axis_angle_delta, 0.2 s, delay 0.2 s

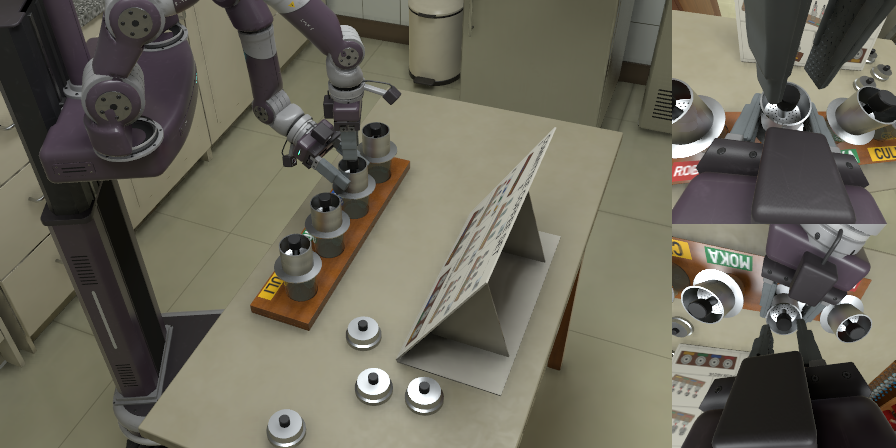R 469 -110 188, -1 0 -100, 9 100 0, 36. L 470 -112 121, 72 -53 -44, -59 -81 0, 59. Base. Camera 483 -1380 1137, -3 74 -67, 100 -2 -7

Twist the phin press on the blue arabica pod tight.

right position: 0.0 -0.1 -1.1; rotation: 0.29 -0.60 0.75 0.7
left position: 0.0 0.0 0.0; rotation: -0.76 -0.03 0.65 0.1; gripper: 5.1
base: 0.0 0.0 0.0
